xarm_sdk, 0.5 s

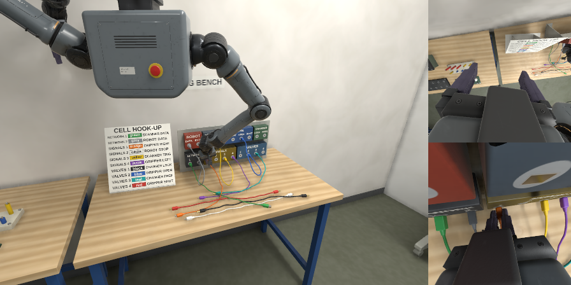R 388 -202 85, 56 -3 -82, 33 -91 26, 13. L 243 438 685, 10 -1 -99, 2 -100 2, 94. Base. Camera -850 -263 714, 93 2 -38, 2 -100 0
right.set_servo_cartesian([388.1, -201.9, 85.1, 162.7, -30.2, 28.7])
right.set_gripper_position(114)
left.set_servo_cartesian([243.1, 438.2, 684.9, 179.0, -5.9, 1.0])
left.set_gripper_position(850)
base.move(0.0, 0.0, 0.0)

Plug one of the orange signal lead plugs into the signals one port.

right.set_servo_cartesian([385.9, -201.4, 86.1, 162.7, -30.1, 28.7])
right.set_gripper_position(239)
left.set_servo_cartesian([243.0, 438.1, 684.7, 179.0, -5.9, 1.0])
base.move(-0.3, -0.1, 0.0)
